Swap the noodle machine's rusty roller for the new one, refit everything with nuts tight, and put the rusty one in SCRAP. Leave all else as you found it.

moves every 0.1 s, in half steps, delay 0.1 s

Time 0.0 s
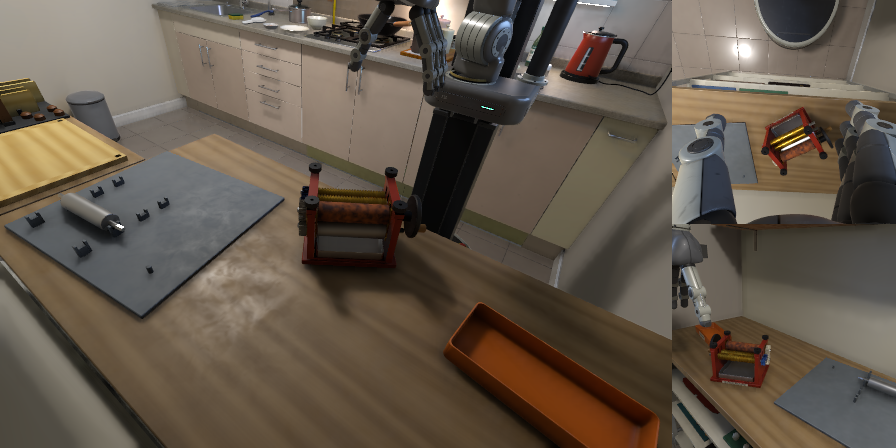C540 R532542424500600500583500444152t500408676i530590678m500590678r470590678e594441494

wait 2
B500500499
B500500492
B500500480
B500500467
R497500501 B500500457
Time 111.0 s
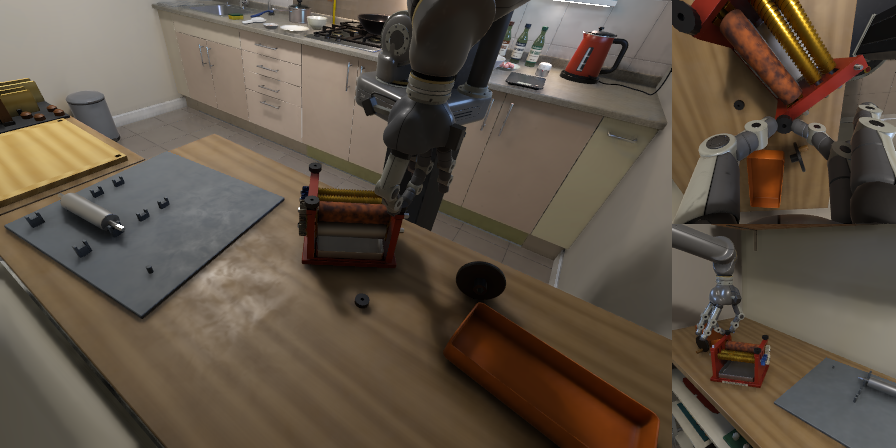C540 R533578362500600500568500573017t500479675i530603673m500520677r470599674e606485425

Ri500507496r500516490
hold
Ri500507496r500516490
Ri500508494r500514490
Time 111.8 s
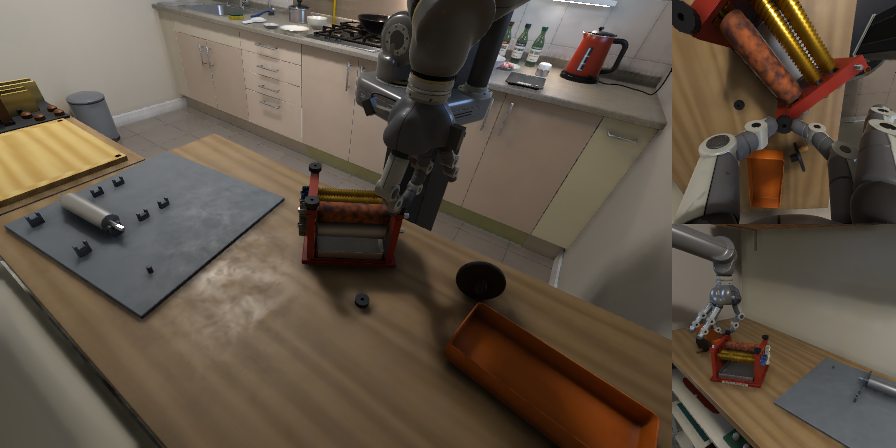C540 R533578362500600500568500573017t500479675i530614666m500520677r470623658e606485425

hold
R502498501500484500500
R502498501500466500500
R501498503500442500500
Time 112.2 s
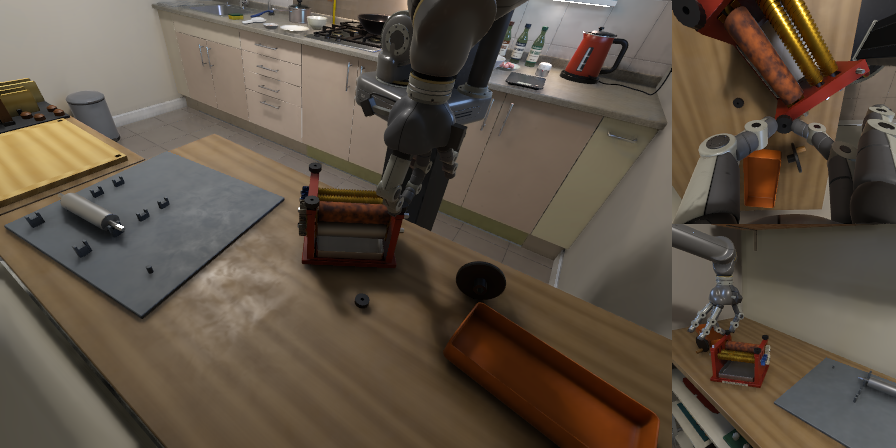C540 R533578362500600500561500579017t500479675i530613667m500520677r470626655e606484425

R501498503500422500500
R501498503500408500500
R501498503500400500500
R499498502501398498500
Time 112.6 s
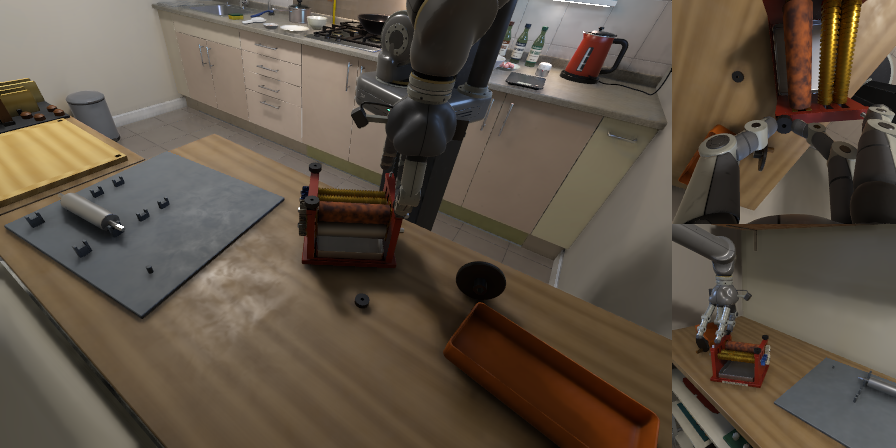C540 R534578362500600500504500600017t500479675i530613667m500520677r470626655e599474428

R499498502501398498500
R501498503500398500500e454462519
R501498503500400500500
R499498502500400500500
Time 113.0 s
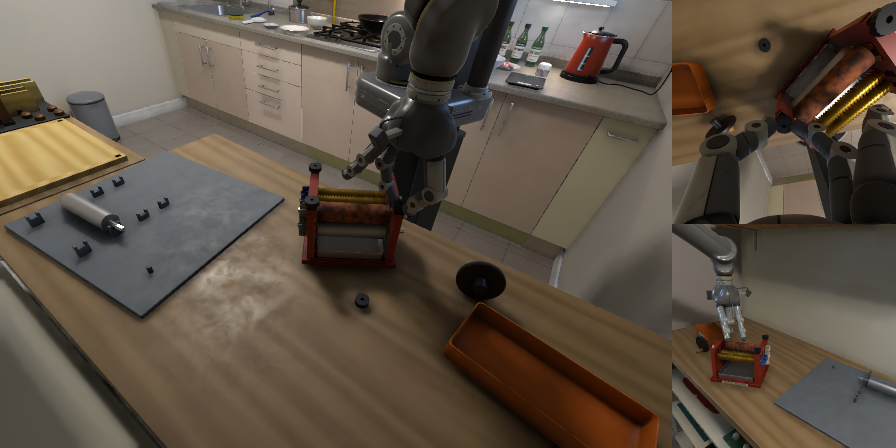C540 R534578362500600500432500573017t500479675i530613667m500520677r470626655e587464432

R499498502500398500500
R499498502500400500500
R499498502500400500500
R499498502500400500500e462482511
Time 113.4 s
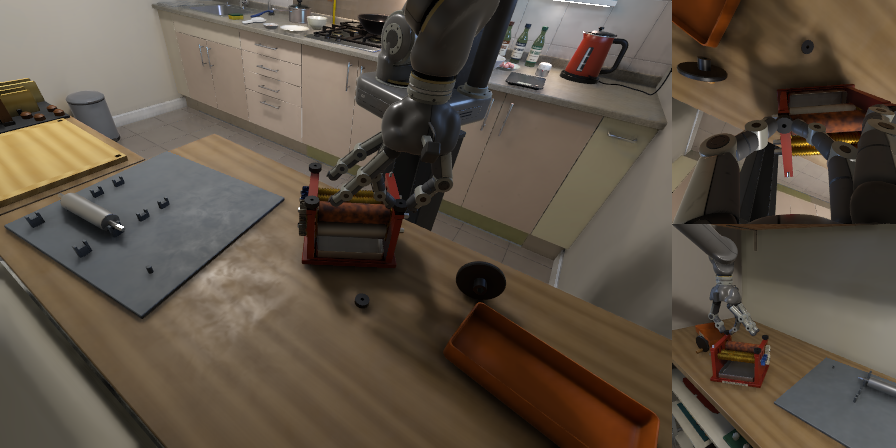C540 R534578362500600500400500503017t500479675i530613667m500520677r470626655e576458435

R499498502500400500500
R500498500500400500500
R500498500501400498500
R500496500501398498500e471490506
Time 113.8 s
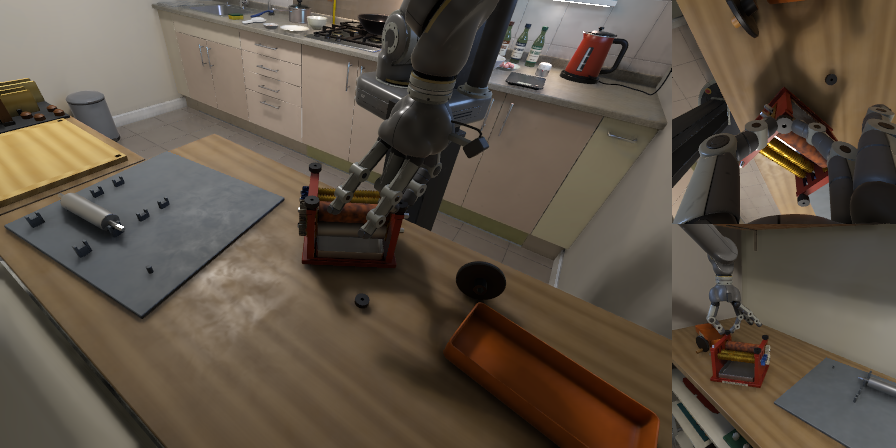C540 R534578362500600500427500432017t500479675i530613667m500520677r470626655e567454437

R500496500500400500500
R500496500498400499500
R500496500498400499500
R500494500500406500500
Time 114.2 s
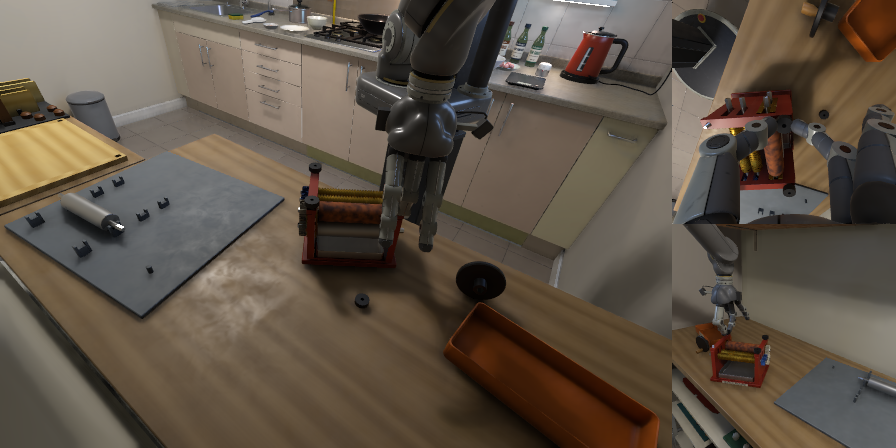C540 R534578362500600500497500400017t500479675i530613667m500520677r470626655e560452439

R500494500500416500500e485496504
R500494500500436500500
R500494500500456500500
R500496500500478500500
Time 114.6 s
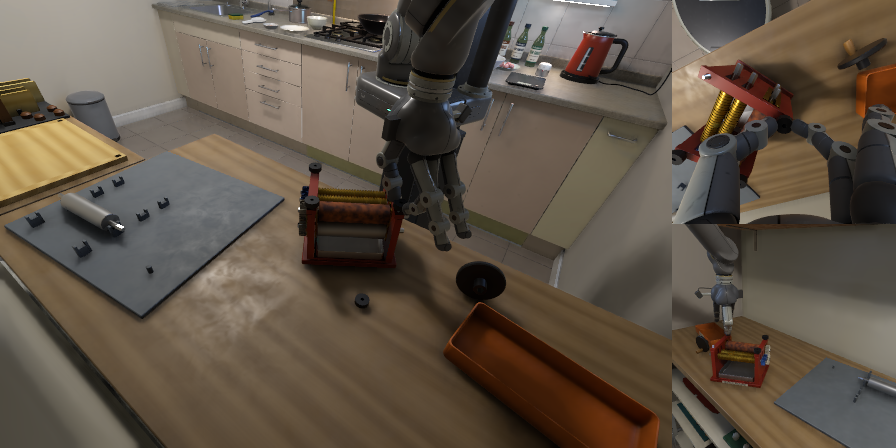C540 R534577362500600500552500415017t500479675i530613667m500520677r470626655e556451440

hold
hold
hold
R500488500
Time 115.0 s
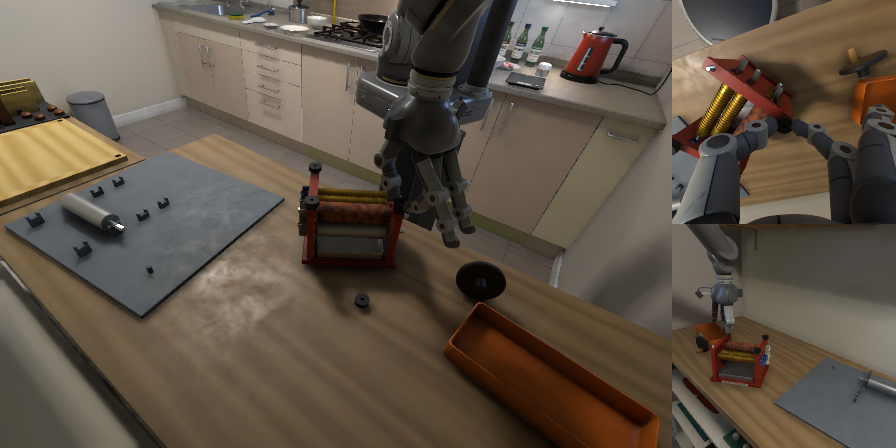C540 R534577362500600500558500418017t500479675i530613667m500520677r470626655e556451440

R500474496500504500500
R499470478500524500500
R500474452500548500500
R499486425500570500500
